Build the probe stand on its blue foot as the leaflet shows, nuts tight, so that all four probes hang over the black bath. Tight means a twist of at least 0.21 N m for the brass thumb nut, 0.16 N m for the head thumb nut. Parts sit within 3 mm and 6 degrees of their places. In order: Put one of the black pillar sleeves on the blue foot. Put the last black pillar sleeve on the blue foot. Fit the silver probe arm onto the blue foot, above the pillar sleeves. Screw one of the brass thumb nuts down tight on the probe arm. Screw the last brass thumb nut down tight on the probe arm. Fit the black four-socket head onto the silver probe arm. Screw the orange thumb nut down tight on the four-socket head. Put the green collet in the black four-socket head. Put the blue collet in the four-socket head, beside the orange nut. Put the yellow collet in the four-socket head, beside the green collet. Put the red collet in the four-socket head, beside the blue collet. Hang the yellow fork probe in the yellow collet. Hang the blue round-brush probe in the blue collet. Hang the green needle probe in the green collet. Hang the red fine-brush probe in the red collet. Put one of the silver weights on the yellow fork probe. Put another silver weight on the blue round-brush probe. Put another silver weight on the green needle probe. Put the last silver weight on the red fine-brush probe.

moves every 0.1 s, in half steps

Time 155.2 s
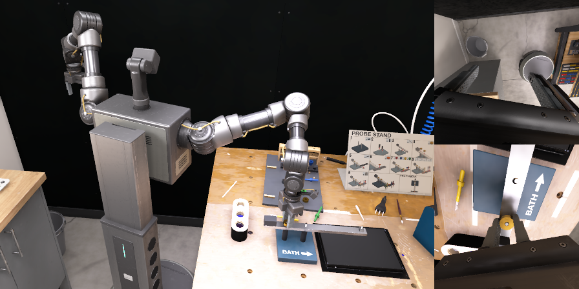C530 R573738508500600500523500403026e578636560 L319682684500600500592500461110e361579640

R499500498501610502500
R499500498501610502500
R499500498500612500500
R499500498500612500500
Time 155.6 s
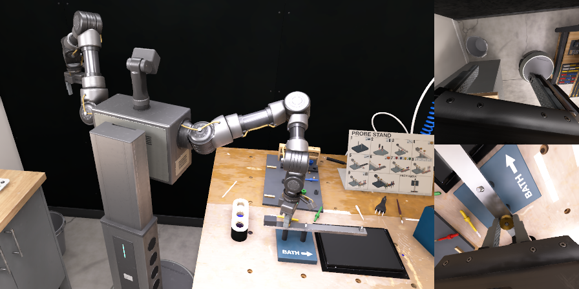C530 R573738508500600500445500416026e578635559 L319682684500600500592500461110e361579640

R499498498500610500500
R499498498500610500500e495486488
R497498500500602500500
R497498500500592500500
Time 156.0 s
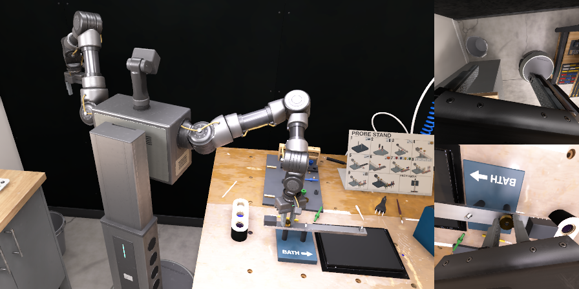C530 R572738508500600500404500471026e577632557 L319682684500600500592500461110e361579640

R497498500500588500500
R497498500500588500500
R498498501501590502500
R498498501501590502490
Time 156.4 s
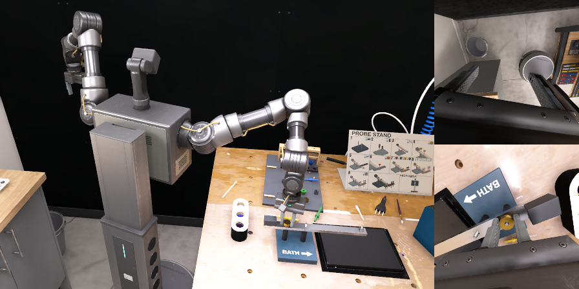C530 R572738508500600500408500540029e577631557 L319682684500600500592500461110e361579640

R497500500500588500490
R497500500500584500490
R498500501500552500500
R501500502500520500500
